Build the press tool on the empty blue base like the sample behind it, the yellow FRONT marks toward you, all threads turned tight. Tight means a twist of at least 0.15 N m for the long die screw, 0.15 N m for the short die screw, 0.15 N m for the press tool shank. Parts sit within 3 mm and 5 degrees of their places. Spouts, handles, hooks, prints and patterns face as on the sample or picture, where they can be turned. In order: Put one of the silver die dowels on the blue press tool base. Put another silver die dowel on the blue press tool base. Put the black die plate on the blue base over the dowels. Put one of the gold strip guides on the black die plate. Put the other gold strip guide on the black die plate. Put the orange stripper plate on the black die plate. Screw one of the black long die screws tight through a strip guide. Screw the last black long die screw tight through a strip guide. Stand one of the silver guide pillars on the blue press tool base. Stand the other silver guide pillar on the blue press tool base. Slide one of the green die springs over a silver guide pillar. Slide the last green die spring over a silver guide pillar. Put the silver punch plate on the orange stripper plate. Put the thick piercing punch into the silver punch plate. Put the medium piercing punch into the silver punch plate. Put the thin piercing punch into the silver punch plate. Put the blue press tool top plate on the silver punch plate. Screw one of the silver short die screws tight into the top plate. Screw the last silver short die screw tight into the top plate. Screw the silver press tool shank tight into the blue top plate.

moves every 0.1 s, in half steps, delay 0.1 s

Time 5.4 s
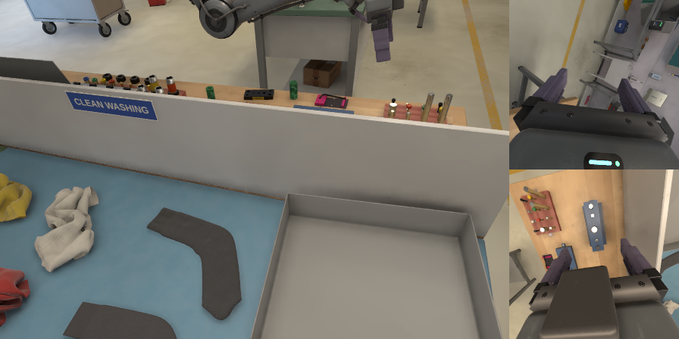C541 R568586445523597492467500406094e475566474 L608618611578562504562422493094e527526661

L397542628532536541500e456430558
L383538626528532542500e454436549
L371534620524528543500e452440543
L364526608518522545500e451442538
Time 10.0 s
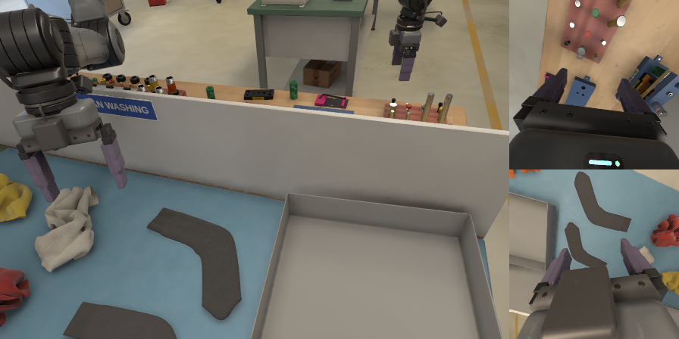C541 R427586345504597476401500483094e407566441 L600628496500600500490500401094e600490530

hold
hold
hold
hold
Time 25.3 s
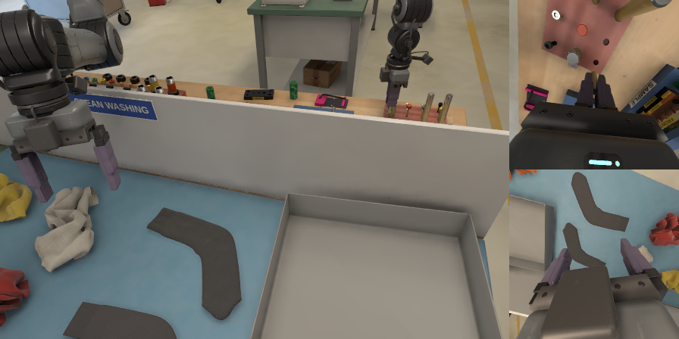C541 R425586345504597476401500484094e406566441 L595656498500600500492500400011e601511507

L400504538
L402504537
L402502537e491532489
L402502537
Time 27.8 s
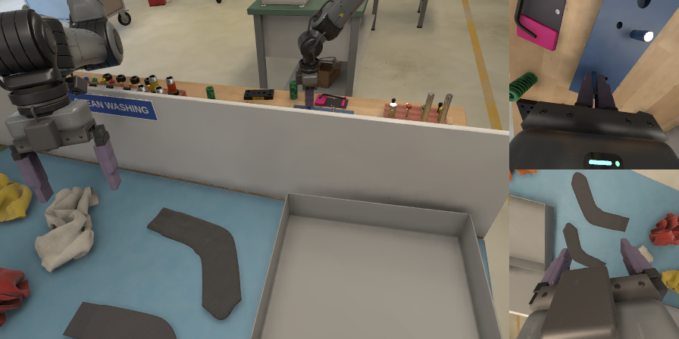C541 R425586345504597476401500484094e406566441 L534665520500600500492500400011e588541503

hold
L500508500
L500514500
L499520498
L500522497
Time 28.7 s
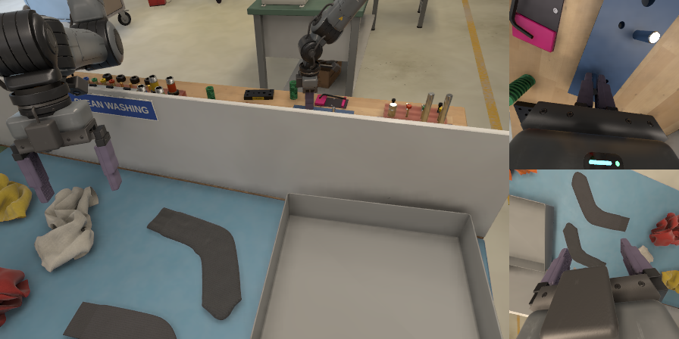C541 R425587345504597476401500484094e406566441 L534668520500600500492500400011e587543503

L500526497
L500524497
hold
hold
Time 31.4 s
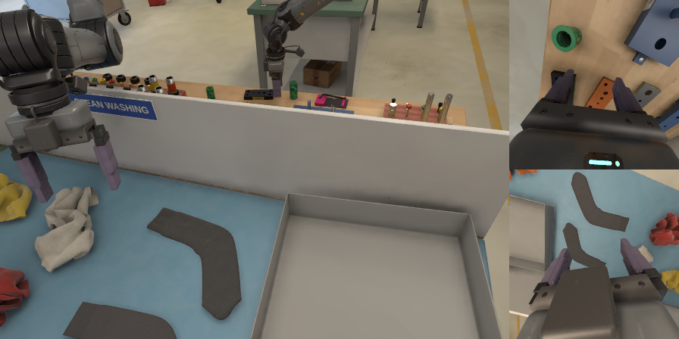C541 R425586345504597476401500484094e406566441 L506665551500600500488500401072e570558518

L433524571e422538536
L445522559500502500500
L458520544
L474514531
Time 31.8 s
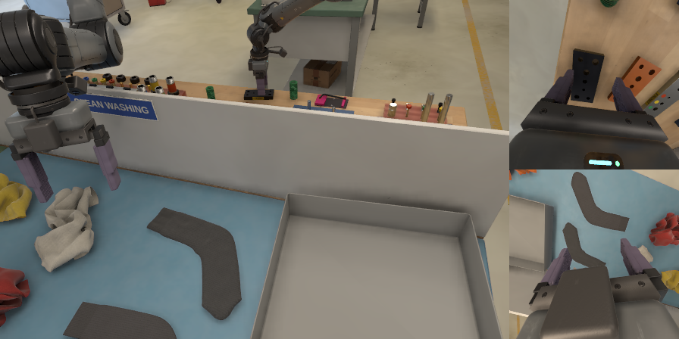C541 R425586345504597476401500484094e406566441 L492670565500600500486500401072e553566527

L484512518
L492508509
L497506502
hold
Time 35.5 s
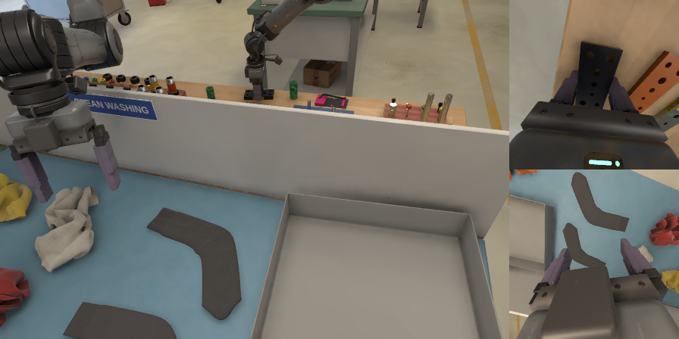C541 R425586345504597476401500484094e406566441 L489678568500600500486500401056e544568531

L516424488501476502500e550484489
L532424472500454500500e561474490
L542436456500434500500e568464499
L553456448500420500500e574456503
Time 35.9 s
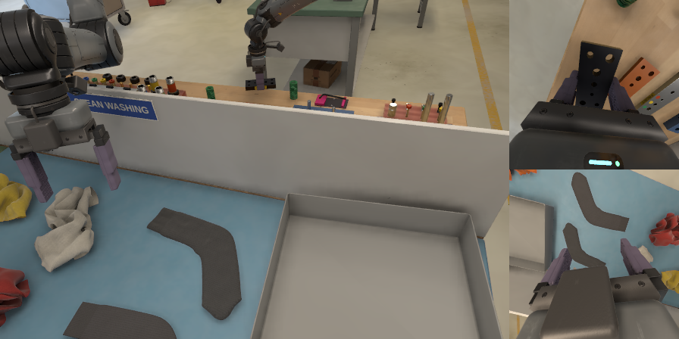C541 R425586345504597476401500484094e406566441 L492664565500600500506500400056e555564529

L558472444500414500500e571452503
L558484444500412500500e564450500
L557490442500412500500
L557492442500414500500
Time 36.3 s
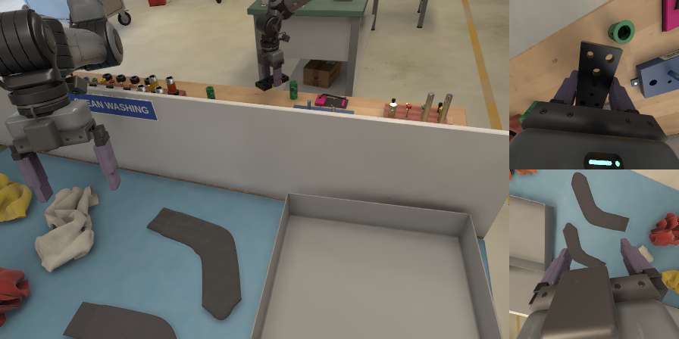C541 R425586345504597476401500484094e406566441 L504658553500600501565501424056e570554530

L558492441500414500500
L558492444500412500500
L559492443499412498500
L558492444499412498500e537458486
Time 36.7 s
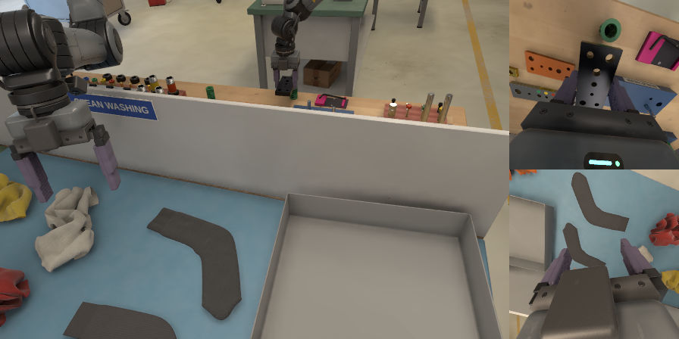C541 R425586345504597476401500484094e406566441 L517657540499600501598501481056e581543529

L557492442500412500500
L557492440500414500500
L559492443502414499500
L556494445500416500500
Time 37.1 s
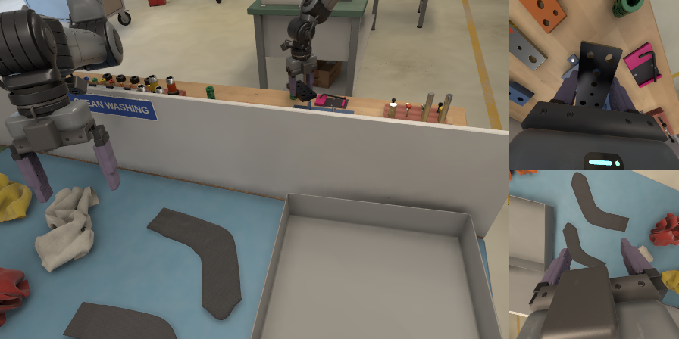C541 R425586345504597476401500484094e406566441 L529656527500600500589500545056e589534526

L551496449499422498500
L542500459499436498500
L530502471500452500500
L521504481500470500500
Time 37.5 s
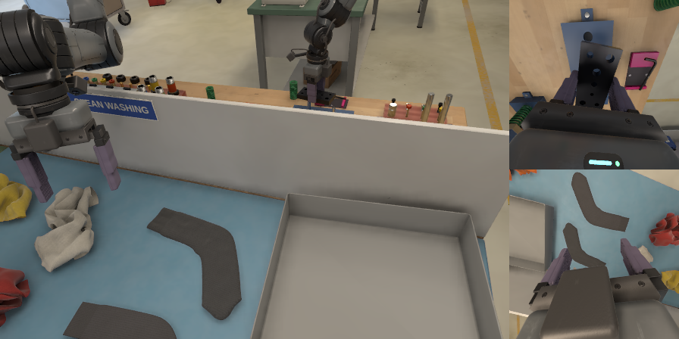C541 R425586345504597476401500484094e406566441 L540656516500600500550500587056e593528524

L513504487500482500500
L505504493500490500500
hold
L502498499
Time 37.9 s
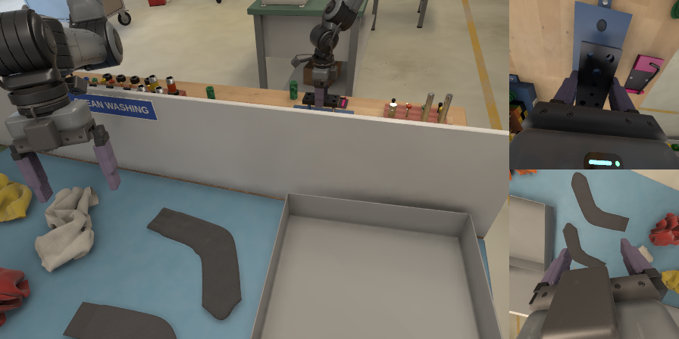C541 R425586345504597476401500484094e406566441 L543658513500600500535500594056e593528523

hold
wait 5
L503494500
hold
hold
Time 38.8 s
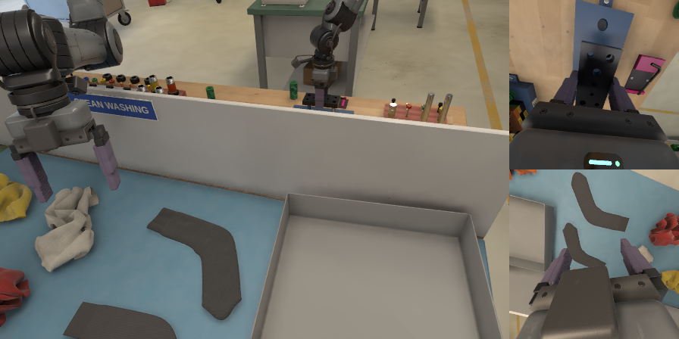C541 R425586345504597476401500484094e406566441 L544658513500600500535500594056e593528523

hold
L500502500
L500506500500498500500
L500508500
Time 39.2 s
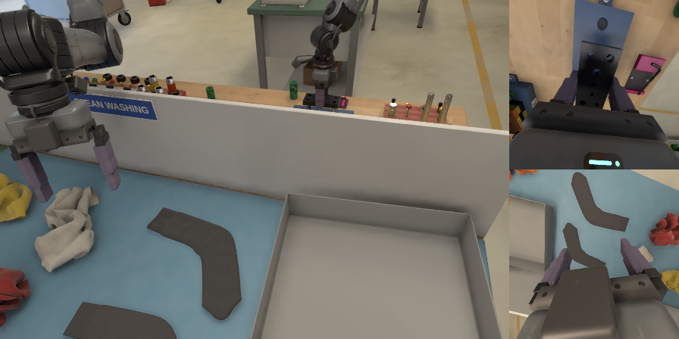C541 R425586345504597476401500484094e406566441 L544659513500600500534500594056e593528523

L500506500
L500502500
L502502499
hold
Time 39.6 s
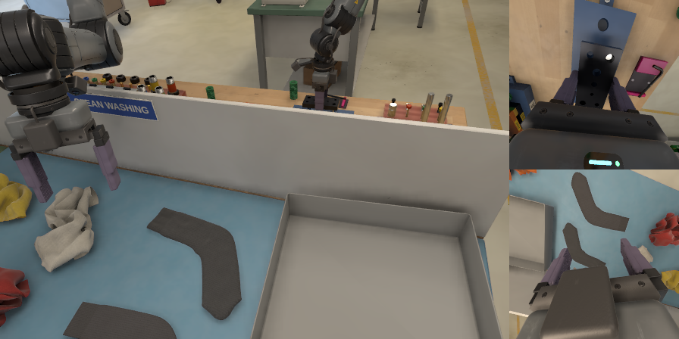C541 R425586345504597476401500484094e406566441 L543661513499600500534500594056e592530524

hold
hold
L503504500
L503514500
L502520499
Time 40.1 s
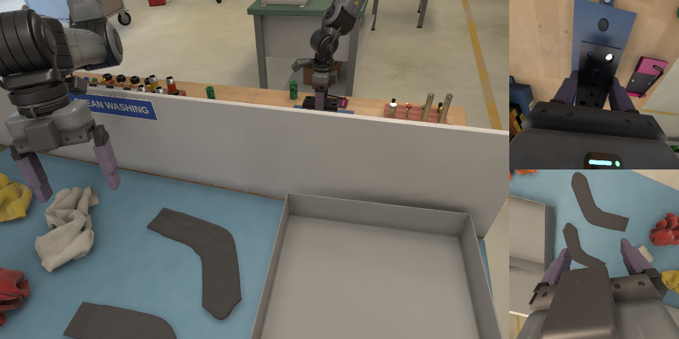C541 R425586345504597476401500484094e406566441 L543662513499600500534500594056e591530524

L502522499
L503518500
L503512500
L503506500
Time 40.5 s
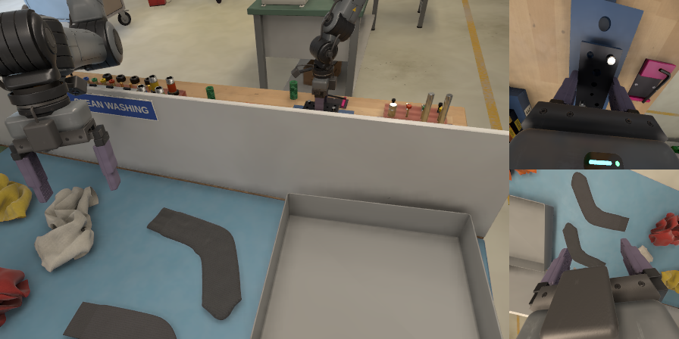C541 R425586345504597476401500484094e406566441 L543667513500600500534500594056e589534524

hold
L503504500
hold
hold
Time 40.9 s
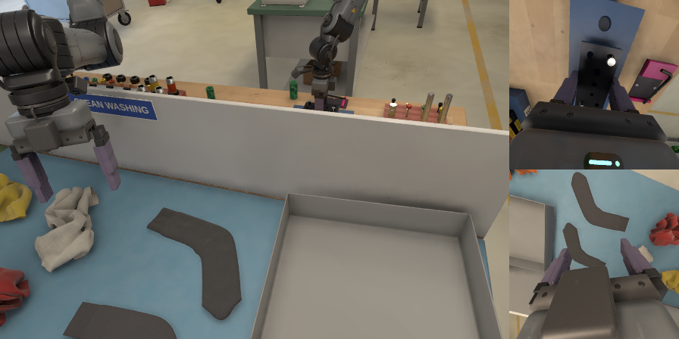C541 R425586345504597476401500484094e406566441 L543667513500600499534500594056e589535525

R500498500 L500496500500500500500
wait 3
L500500500500500500510
L500500500500500500508
hold
hold
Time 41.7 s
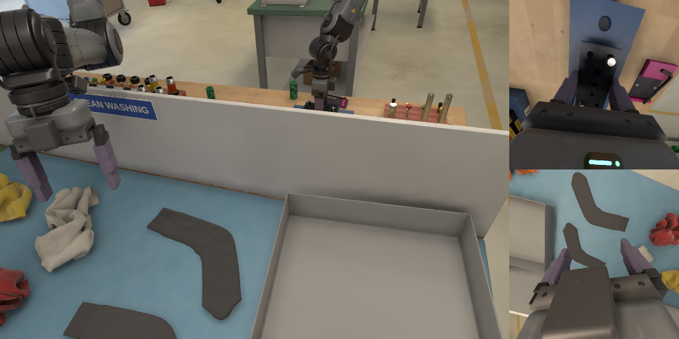C541 R425586345504597476401500484094e406566441 L543668513501600499534500594056e589535525

hold
hold
L506500498
L516502495501500502500
L528502490
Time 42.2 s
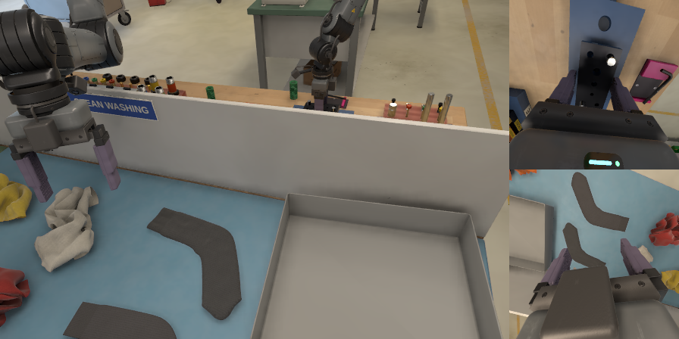C541 R425586345504597476401500484094e406566441 L544668513500600499534500594064e589535525

L538498487
L538496487
L530496489
L516498495
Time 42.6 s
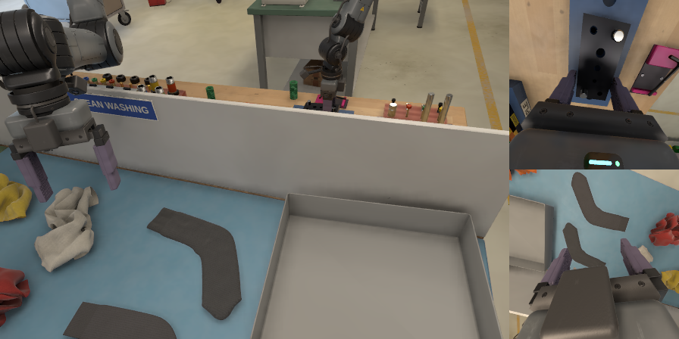C541 R425586345504597476401500484094e406566441 L551667511500600500534500594064e591532523

L509500498
hold
hold
L500500500500500500460
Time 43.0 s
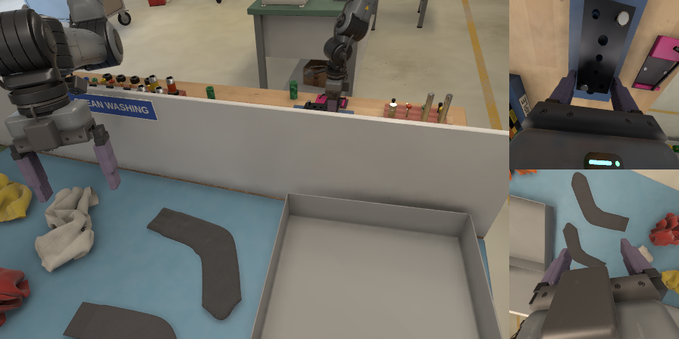C541 R425586345504597476401500484094e406566441 L554667510500600500534500594064e592531522

L500498500500500500460
L500498500500500500460
L500500500
hold
L500500500500500500490
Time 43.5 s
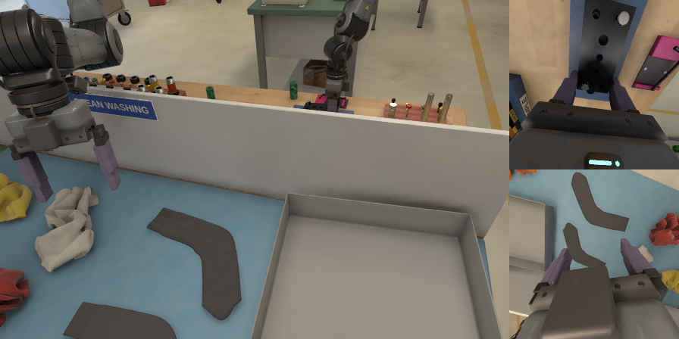C541 R425586345504597476401500484094e406566441 L554667510500600500534500594056e592530522

L500500500500500500490
L500500500500500500490
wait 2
L501510502501500502500
L503518500502500503500
R500500500 L501520502504500505500
L501520502
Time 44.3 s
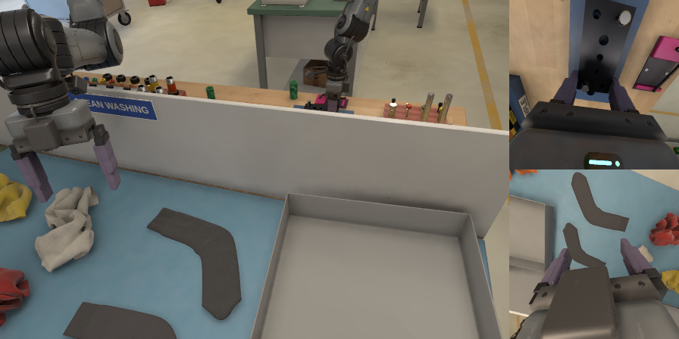C541 R425586345504597476401500484094e406566441 L554668510498600500534501594056e591531522

L501520502
L500518500
L500516500
L500514500
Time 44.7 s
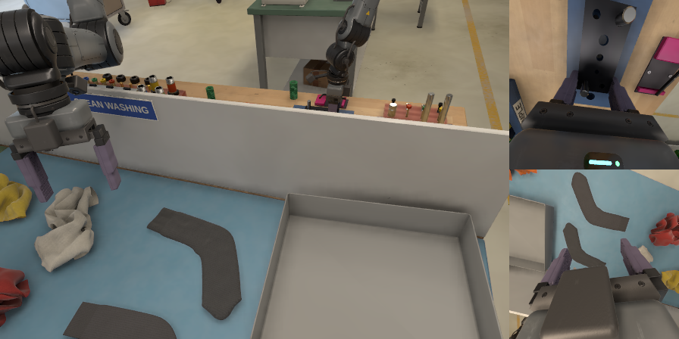C541 R425586345504597476401500484094e406566441 L554671510496600501534500594056e590534522

L500514500502500499500
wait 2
L500508500
L501502502500500500510
L501500502500500500508
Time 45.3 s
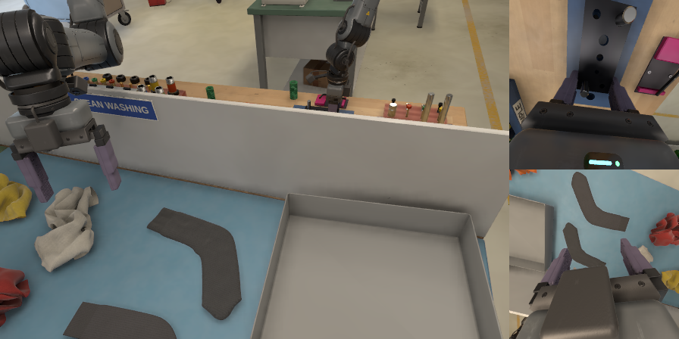C541 R425586345504597476401500484094e406566441 L554671510496600501534500594056e590534522

hold
L500500500
hold
hold
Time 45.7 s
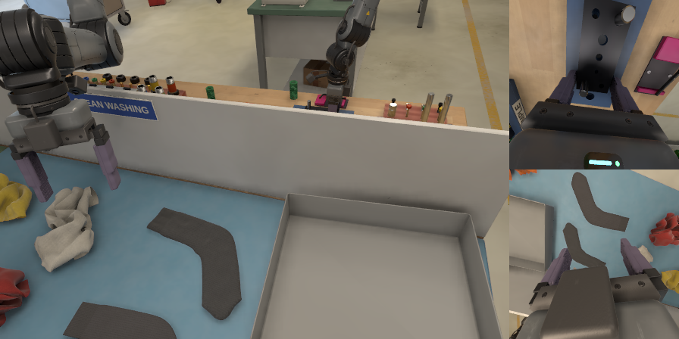C541 R425586345504597476401500484094e406566441 L554671510496600501534500594064e590534522

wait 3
L500488500
L498470501
L492446503500504500500
L479430506500510500508
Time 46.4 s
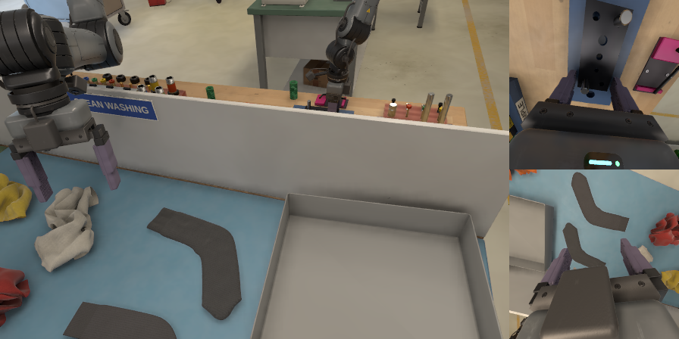C541 R425586345504597476401500484094e406566441 L554668510496600501534500594064e592531522

L454438516500520500500
L430458525498532501500
L417484527497536500500
L418500529498538497500e474546515
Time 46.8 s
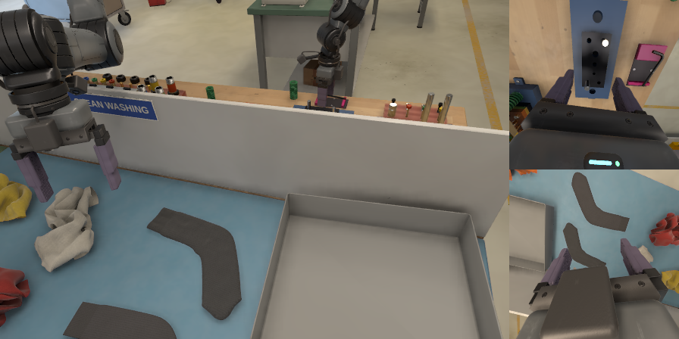C541 R425586345504597476401500484094e406566441 L544655513496600501548501588072e594524523

L416510529499538496500e467556516
L419514526499538496500e458560518
L418516529498538497500e454560519
L417514530499538498500e453560514
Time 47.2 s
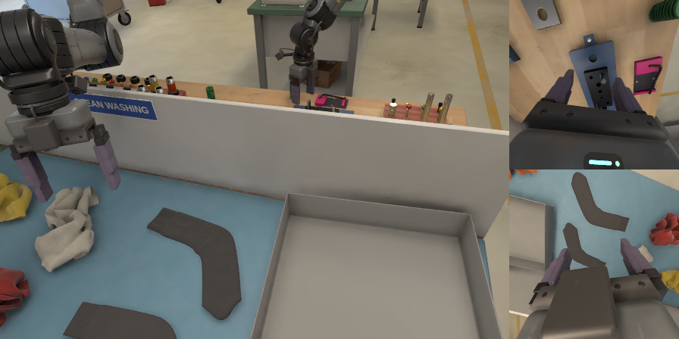C541 R425586345504597476401500484094e406566441 L526657519499600501571500570072e587536526

L418514529500538500500
L417514525500538500500
L417514527500538500500
L416514529500538500500
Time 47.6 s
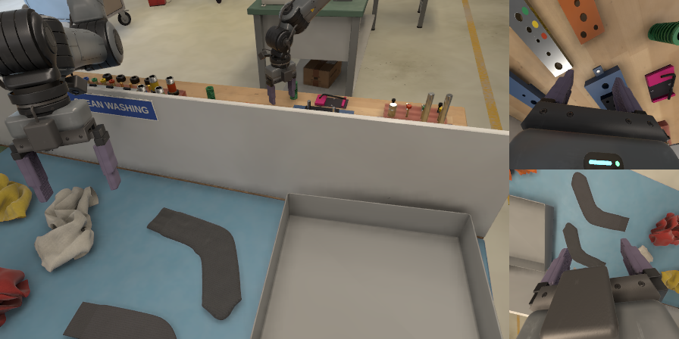C541 R425586345504597476401500484094e406566441 L508660525500600500588500547072e576549529

L418514529500538500500
L417514527500538500500e434552488
L417514527500538500500e431548483
L417516527500538500500e428544486
